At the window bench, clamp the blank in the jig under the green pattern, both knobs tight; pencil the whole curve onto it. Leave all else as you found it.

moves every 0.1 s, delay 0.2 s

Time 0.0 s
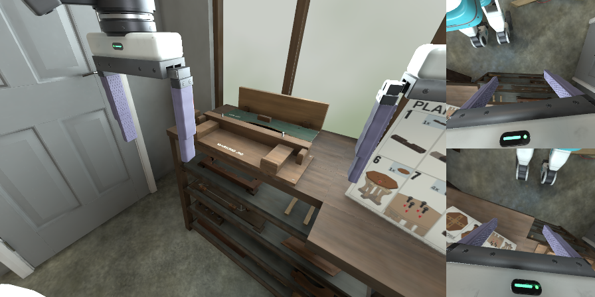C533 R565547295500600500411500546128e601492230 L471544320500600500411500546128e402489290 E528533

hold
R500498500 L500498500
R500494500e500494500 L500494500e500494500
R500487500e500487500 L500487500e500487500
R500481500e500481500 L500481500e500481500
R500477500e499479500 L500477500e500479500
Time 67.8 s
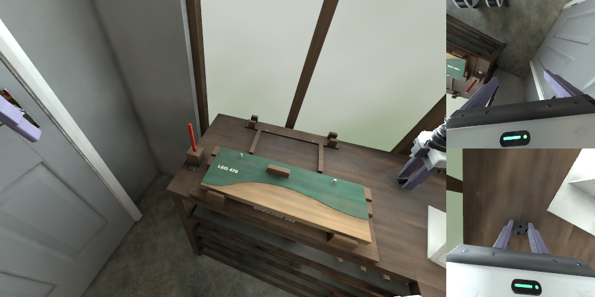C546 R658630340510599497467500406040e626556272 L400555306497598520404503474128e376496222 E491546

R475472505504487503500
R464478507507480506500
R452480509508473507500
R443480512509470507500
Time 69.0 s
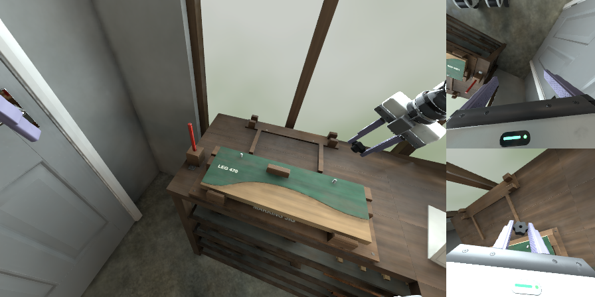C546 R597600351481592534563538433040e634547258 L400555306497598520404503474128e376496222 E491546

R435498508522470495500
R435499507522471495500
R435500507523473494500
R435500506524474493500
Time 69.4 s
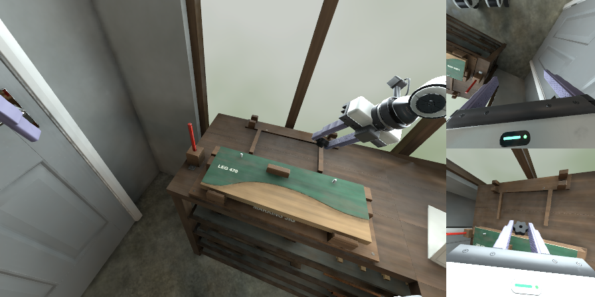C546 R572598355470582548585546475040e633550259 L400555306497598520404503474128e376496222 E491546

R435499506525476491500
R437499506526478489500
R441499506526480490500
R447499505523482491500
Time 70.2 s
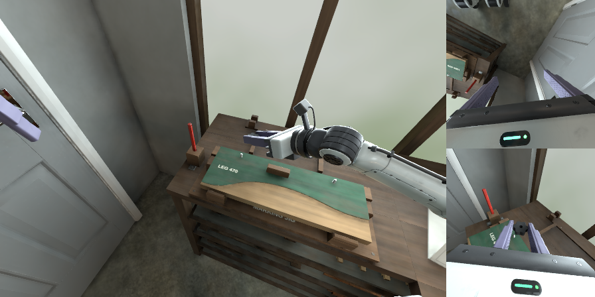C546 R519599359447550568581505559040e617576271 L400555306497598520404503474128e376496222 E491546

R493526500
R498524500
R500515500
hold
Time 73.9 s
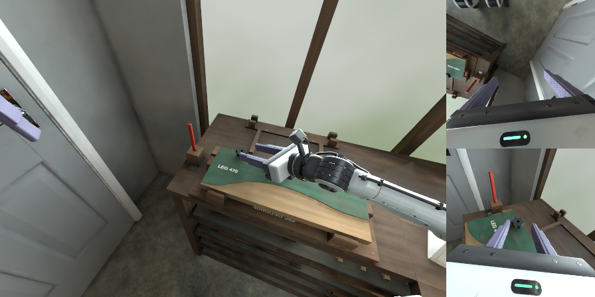C546 R525608352448550569581504559060e624571263 L400555306497598520404503474128e376496222 E491546

R555478498483514502500
R555478498484515502500
R555478498485516502500
R555478498486517502500
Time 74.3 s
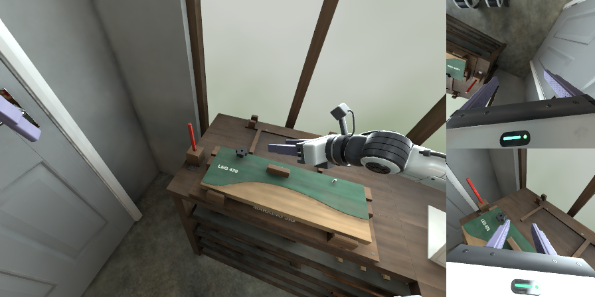C546 R549598351460564565591519538060e634549257 L400555306497598520404503474128e376496222 E491546

R555477498487518501500
R552478498488517501500
R548481498489515501500
R538485498491512501500
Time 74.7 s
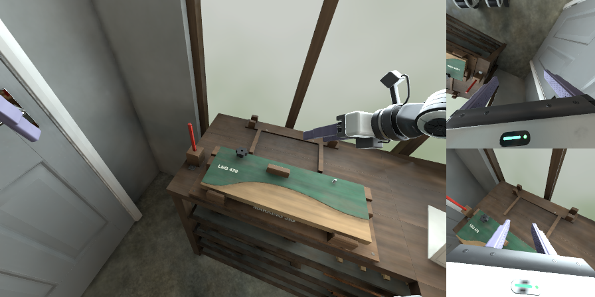C546 R573588350474576559596526508060e637535250 L400555306497598520404503474128e376496222 E491546

R527489498493509501500
R516494499496505500500
hold
R501500500
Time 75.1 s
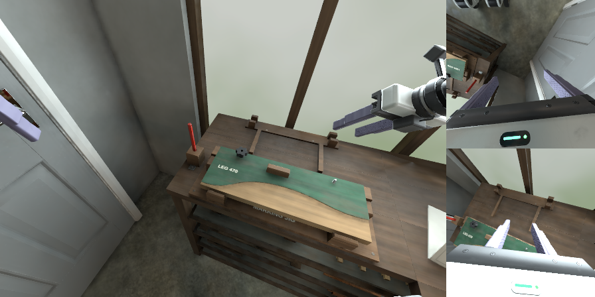C546 R587582349482582553596528490060e637532248 L400555306497598520404503474128e376496222 E491546

hold
hold
B500500496
B500500486
B500500473
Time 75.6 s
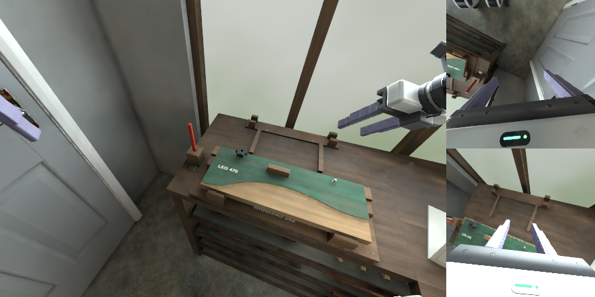C546 R589581349483583553596527489060e637532248 L400555306497598520404503474128e376496223 E491546

R501500500500501500500 L501500501 B500500461
B500500450
R501500499 B500500440
L501500500 B500500433
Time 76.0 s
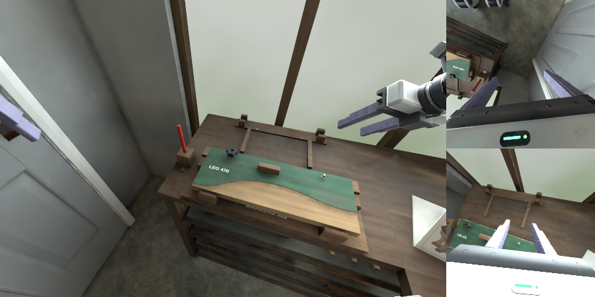C546 R589581349483583553596527488060e638532245 L400555306497598520404503474128e376496225 E491546

B500500428
B500500426
R501500500 B500500425
B500500427
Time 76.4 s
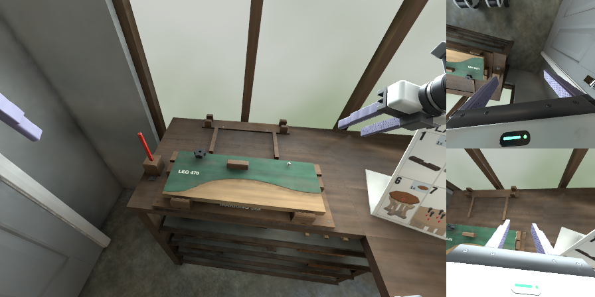C546 R589581349483583553596527488060e638531244 L400555306497598520404503474128e376495226 E491546

B500500430
B500500436
R499500500 B500500445
B500500455
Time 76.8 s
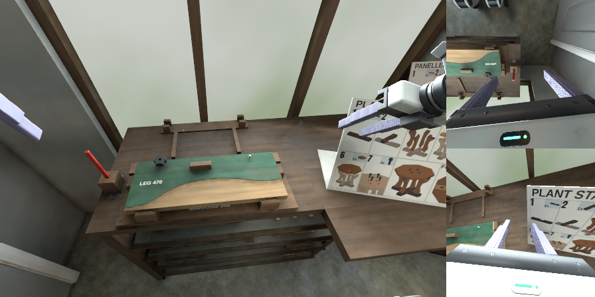C546 R589581349483583553595527488060e638531245 L400555306497598519404503474128e376495226 E491546

B500500466
R499500501 B500500478
L499500499 B500500491
R499500501
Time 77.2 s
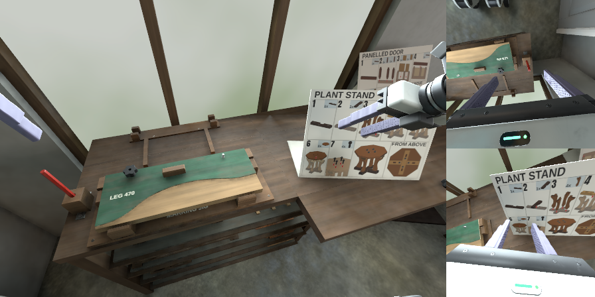C546 R589581349483583553595527488060e637531247 L400555306497598520404502474128e376495223 E491546

hold
hold
hold
R512505499498504500500
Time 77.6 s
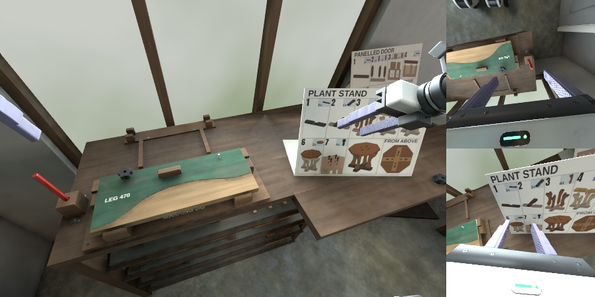C546 R589581349483583553596527488060e637532249 L400555306497598520404503474128e376496222 E491546

R525510498497508500500
R538516497495512499500
R548519497493515499500
R553522496492517499500
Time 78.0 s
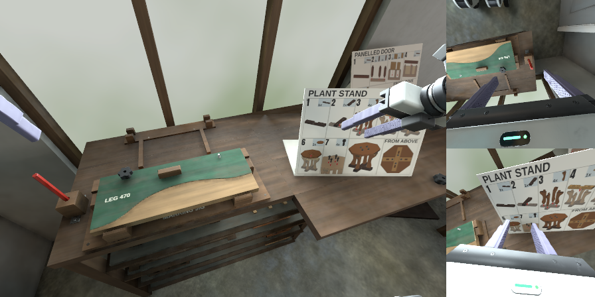C546 R596584349488585552594526479060e637529246 L400555306497598520404503474128e376496222 E491546

R555522495492518499500
R556523494492518499500
R556523495493518498500
R555523495493519497500
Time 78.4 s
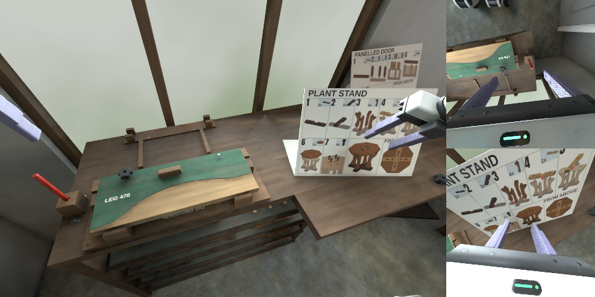C546 R616593348499590544587522456060e637528246 L400555306497598520404503474128e376496222 E491546

R556522495494519497500
R556522495496519496500
R556522495497519495500
R556521495497519494500
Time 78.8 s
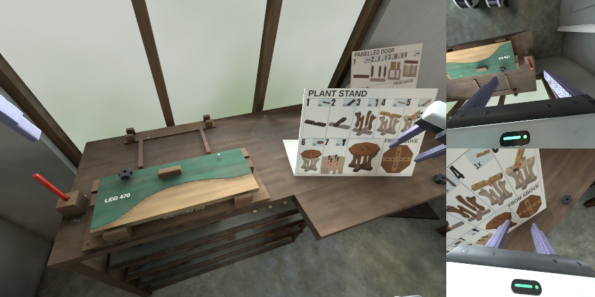C546 R644604345514594531569513429060e637534250 L400555306497598520404503474128e376496222 E491546

R555520496496519494500
R552519496497518495500
R547518496497517495500
R537514497498513496500
